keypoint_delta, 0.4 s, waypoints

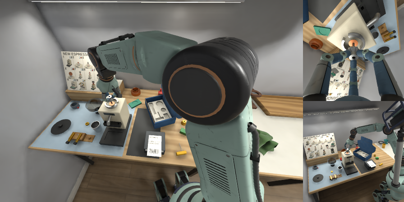R -233 388 407, -25 95 19, -93 -19 -31, 18, tips 0 -17 146, 15 8 146, -15 8 147. Base. Camera 1463, 0 72 69, 100 0 0

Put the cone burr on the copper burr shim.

R500511500486498496513503505t500512494i483491490m517491491 B500500500
